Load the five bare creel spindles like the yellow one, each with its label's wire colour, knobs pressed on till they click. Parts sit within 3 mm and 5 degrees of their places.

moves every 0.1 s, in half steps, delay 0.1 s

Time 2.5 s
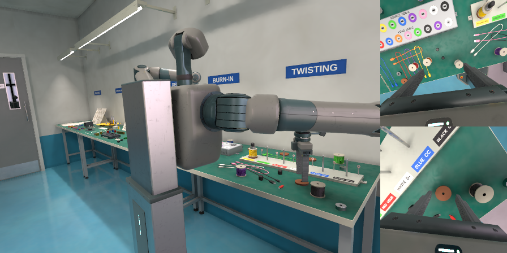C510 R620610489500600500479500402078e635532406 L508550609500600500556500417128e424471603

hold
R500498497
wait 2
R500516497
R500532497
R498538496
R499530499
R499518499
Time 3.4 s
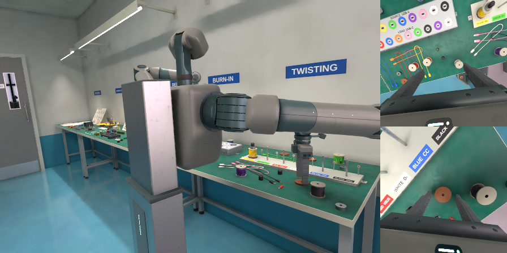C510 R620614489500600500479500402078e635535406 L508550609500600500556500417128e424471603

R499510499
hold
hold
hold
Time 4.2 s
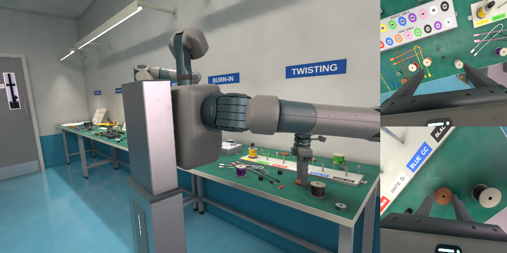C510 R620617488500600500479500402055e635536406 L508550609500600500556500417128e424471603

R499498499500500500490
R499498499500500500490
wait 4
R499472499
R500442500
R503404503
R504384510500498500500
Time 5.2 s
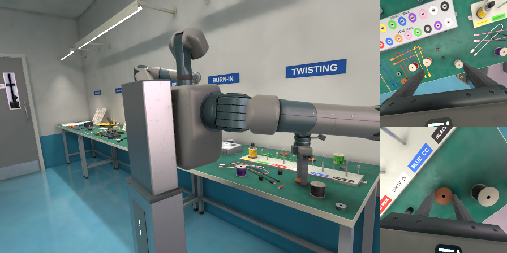C510 R620613489500600500479500402055e635534406 L508550609500600500556500417128e424471603

R518384534500488500500
R533400561500476500500e507442559
R542428581499464501500
R546452588500458500500
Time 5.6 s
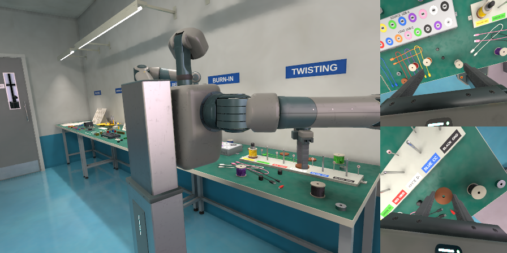C510 R623596493500600500484500401055e636526409 L508549609500600500556500417128e424471603

R546468588500454500500
R546474585501452499500
R544476584501450499500
R545478587501452499500
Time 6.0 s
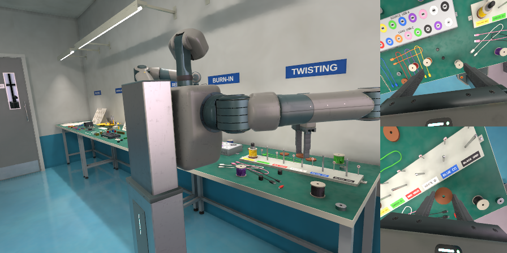C510 R630590507499600499508499400055e636521423 L508550609500600500556500417128e424472602

R548480592501454499500
R549486594501458499500
R542498578501470499500
R531510557
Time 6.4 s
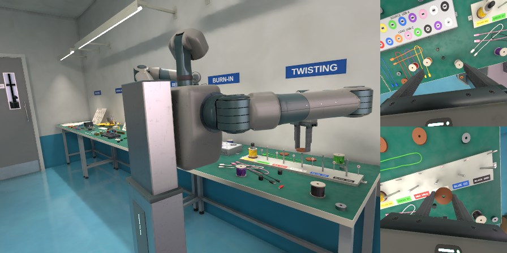C510 R638587522499600499533500406055e634520437 L508550609500600500556500417128e424472602

R518514531
hold
hold
R501500499501500499500
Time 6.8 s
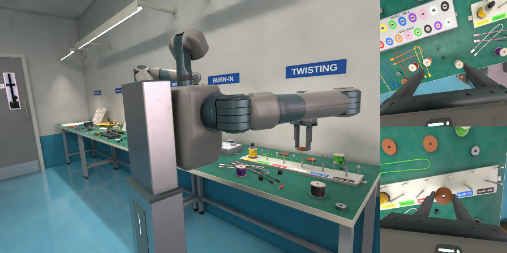C510 R642588530500600499540500408055e633521445 L508550609500600500556500417128e424472602

hold
hold
R499506499
R497516497
R497524497
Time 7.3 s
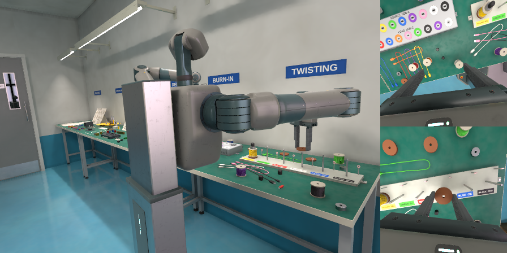C510 R642589530500600500540500408055e633521445 L508550609500600500556500417128e424472602

R500532497
R500548497
R500566497
R500588497
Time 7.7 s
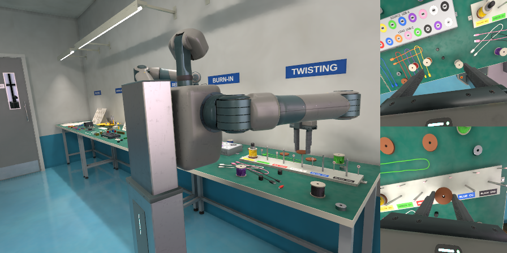C510 R642594530500600500540500408055e633524445 L508550609500600500556500417128e424472602

R500600497
R500588497
R497564497
R497534497
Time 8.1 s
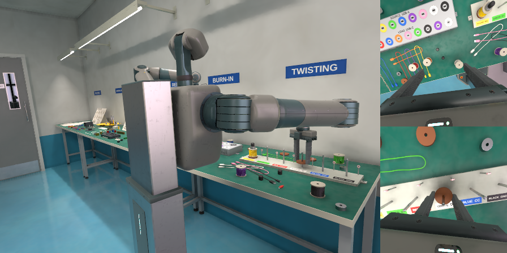C510 R642609530500600500540500408055e632532446 L508550609500600500556500417128e424472602

hold
R500504497
hold
hold
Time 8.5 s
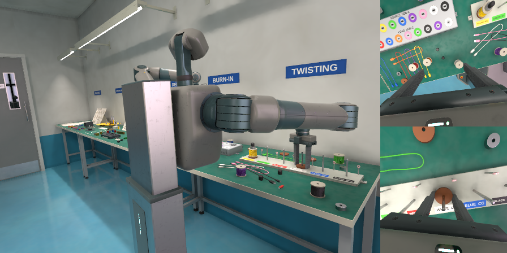C510 R642613530500600500540500408055e632535446 L508550609500600500556500417128e424472602

hold
R500498497500500500515
hold
hold
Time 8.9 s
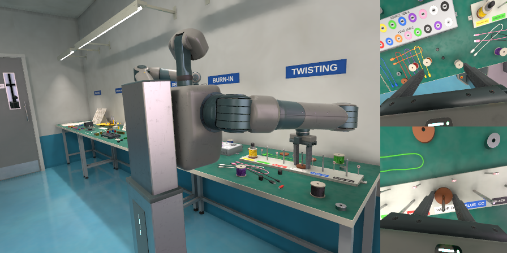C510 R642613530500600500540500408070e632535446 L508550609500600500556500417128e424472602

hold
R499494499
R499474499
R499450499
R500418497
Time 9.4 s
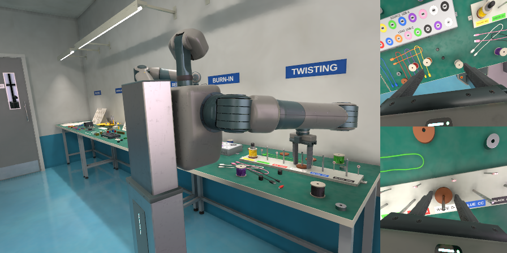C510 R642612530500600500540500408070e632534446 L508550609500600500556500417128e424472602

R498394496
R498382496
R498382496
R500400497
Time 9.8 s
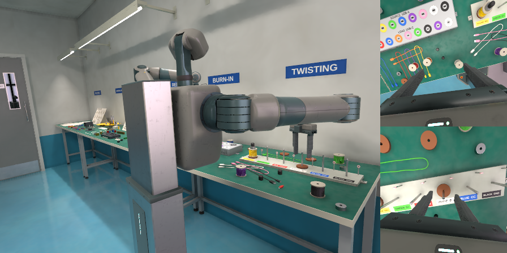C510 R642596530500600500540500408070e633527445 L508550609500600500556500417128e424472602

R499424499
R499452499e497468506
hold
hold
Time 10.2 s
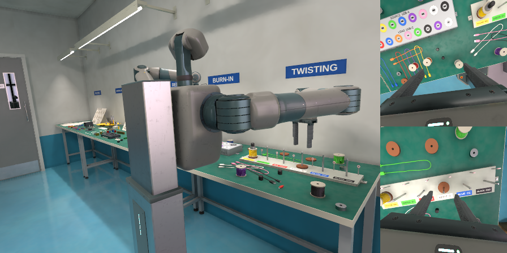C510 R642584530500600500540500408070e633519445 L508550609500600500556500417128e424472602

hold
hold
B500502503
B499510512
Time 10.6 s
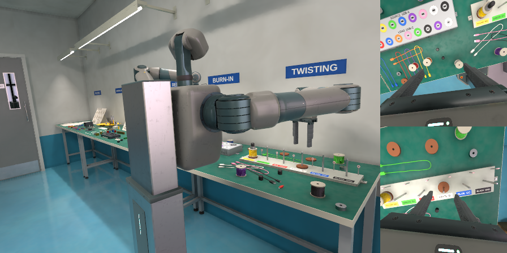C510 R642584530500600500540500408070e633518445 L508550609500600500556500417128e424472602

B498521524
B496532537
B495542548
B493550558
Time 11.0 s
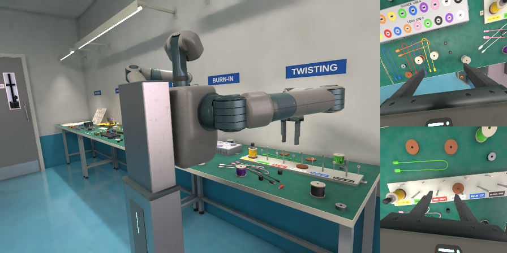C510 R629584550500600500548501412070e628518461 L489549618499600500563500422128e409472604

B492556566
B491560572
B490563576
L498498496 B490565577
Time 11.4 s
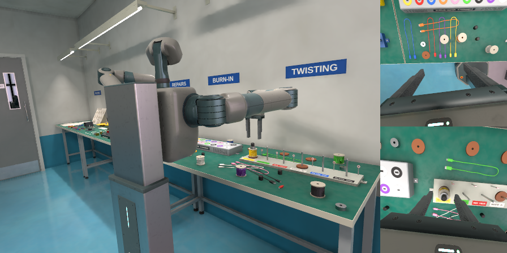C510 R589584596500600500564500423070e608518506 L439550635500600500577500436128e366472605

B490564576
B490561572
B491556567
B493549559
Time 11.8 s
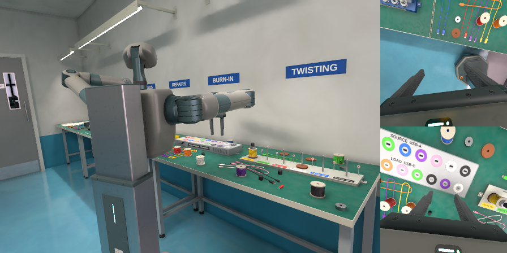C510 R536584636500600499580499440070e574518552 L381550641501600500589499455128e316472594

B495540550
B496531538
B498521526
B499511513
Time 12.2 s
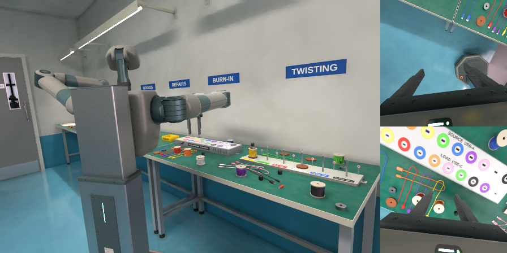C510 R500584654501600500587499451070e546518579 L346550637501600500594499467128e285471581

hold
hold
hold
hold
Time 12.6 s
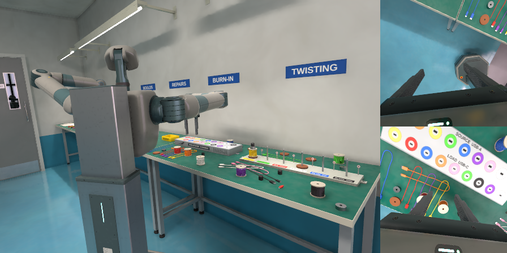C510 R497584655500600500588500452070e542518582 L343549636500600500595500468128e280471579

hold
hold
hold
hold
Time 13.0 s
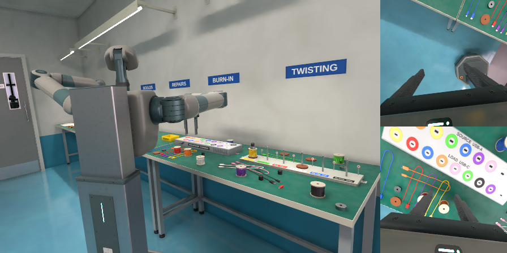C510 R496584655500600500588500452070e541518583 L342550636500600500595500469128e280472579

R472500498500504500500
R436502500500508500500
R395504503500514500500
R371506505500522500500
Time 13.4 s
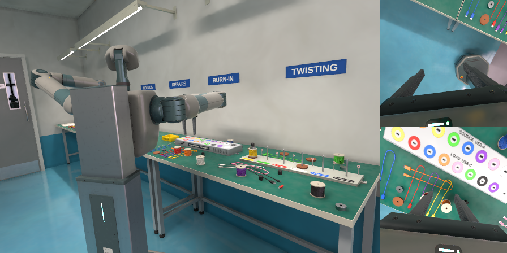C510 R493584655500600500587500451070e539518584 L343549636500600500595500468128e280472579

R356508504500528500500
R350508504500532500500
R347508504501536501500
R347508504501536501500
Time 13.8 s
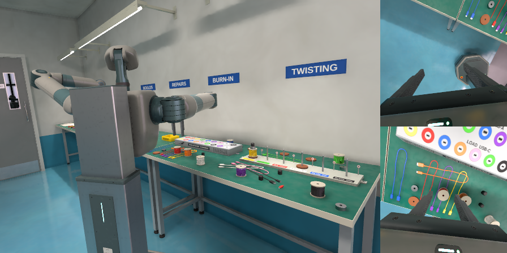C510 R469585657501600499578499437070e527518592 L343550636500600500595500469128e280471579

R347512504501536501500
R349520505501532501500
R356538504501528501500
R369560505501522501500
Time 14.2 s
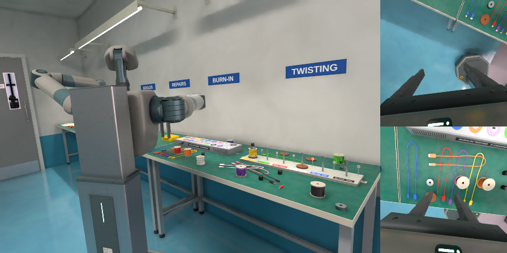C510 R444588658500600499564499424070e509520599 L343550636500600500595500468128e280471579

R398588502
R431606500
R462600500
R483580498
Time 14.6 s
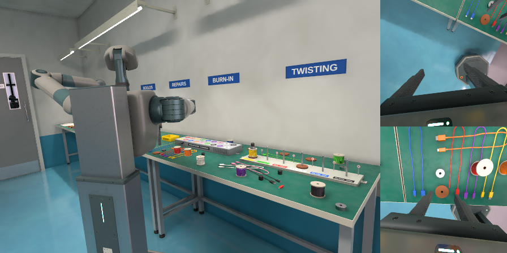C510 R428602658500600499558499419070e493527603 L342550636500600500595500468128e280471579

R494548497
R500524497
hold
L500498497
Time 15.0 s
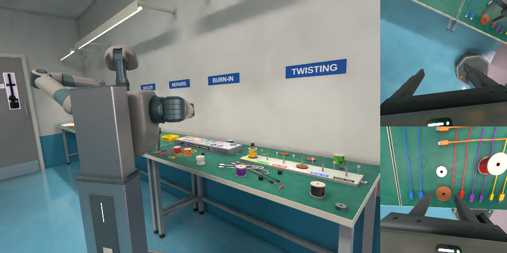C510 R427610658500600500558500419070e491533602 L343550636500600500595500468128e280471579

hold
hold
R500514497
R500530497
R501536496
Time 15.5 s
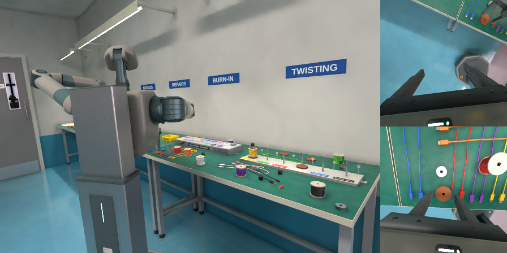C510 R427611658500600500559500419070e491534602 L342550636500600500595500468128e280471579

R500530497
R500518497
hold
hold
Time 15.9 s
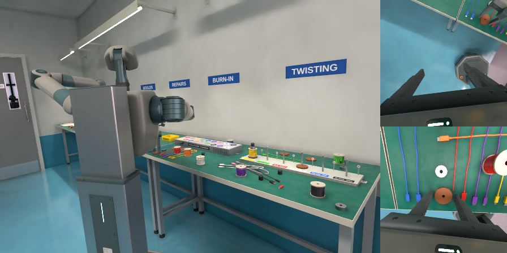C510 R427616658500600500558500419070e490537602 L343550636500600500595500468128e280471579

hold
R503498497500500500460
R503500497500500500460
R503500497500500500460
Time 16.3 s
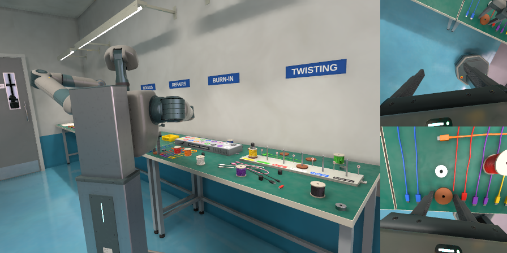C510 R427617658500600500559500419056e490537602 L342550636500600500595500468128e280471579

R500500497500500500490
R500500497500500500490
R500500497500500500490
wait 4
R501470496
R503440497
R507398496
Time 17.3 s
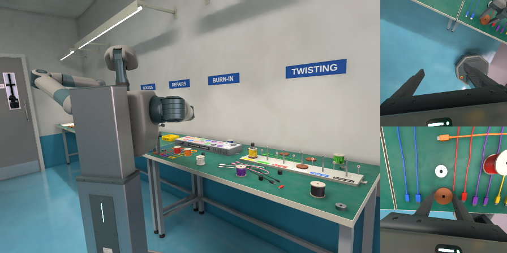C510 R427616658500600500558500419056e490537602 L343550636500600500595500468128e280471579

R514376491
R536372476
R563384463
R592412447
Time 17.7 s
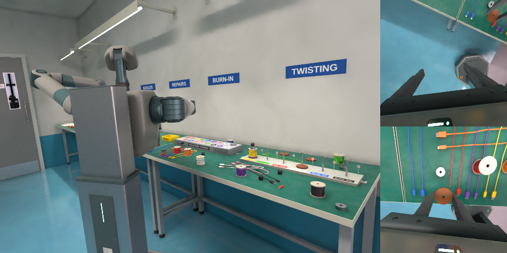C510 R428599657500600500558500419056e494527602 L342550636500600500595500468128e280471579

R613440436499502499500
R626466429
R630482425
R631492423497502500500
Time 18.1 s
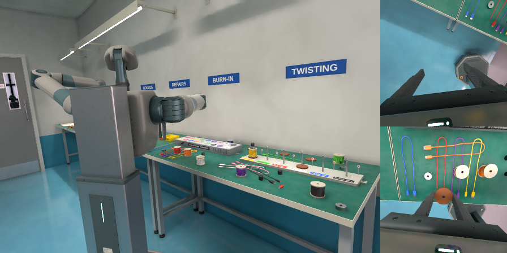C510 R442588650500600501558501419056e513520598 L343550636500600500595500468128e280471579

R632496422
R634500423497502500500
R634500423
R634500423499504499500
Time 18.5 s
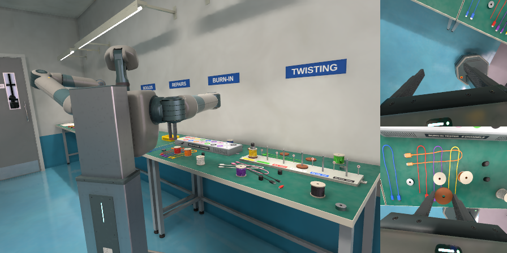C510 R465587637500600500557500418056e534519587 L343550636500600500595500468128e280472579

R634498423e612500405
R633498425e606496400
R633498425500502500500e601498394
R631498423e592500389
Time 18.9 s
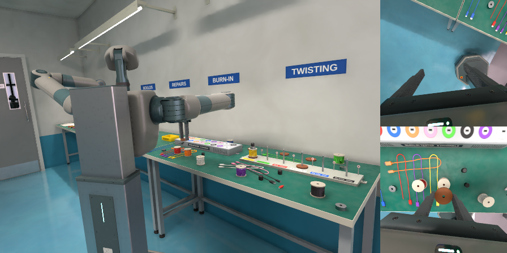C510 R486587626500600500556500417056e553520573 L343550636500600500595500468128e280472579

R631498423499504499500e588500385
R631500423e581500381
R633496425
R633498425497502500500
